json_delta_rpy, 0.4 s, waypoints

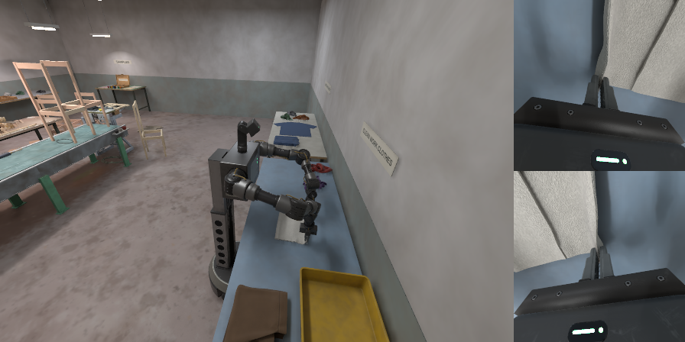R 542 -149 48, 2 0 -100, 100 -3 2, 4. L 546 110 47, 3 0 -100, -100 3 -3, 6. Base. Camera 416 -1231 1180, -18 84 -50, 98 22 2

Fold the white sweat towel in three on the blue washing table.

{"right": {"position": {"x": -33.6, "y": 0.5, "z": 24.2}, "rotation": {"roll": -0.3, "pitch": -5.4, "yaw": 0.0}, "grip": 0.02}, "left": {"position": {"x": -33.7, "y": 2.5, "z": 24.1}, "rotation": {"roll": -0.3, "pitch": -5.2, "yaw": 0.0}, "grip": 0.07}, "base": {"forward": 0.1, "left": 0.0, "turn_left": 0.0}}
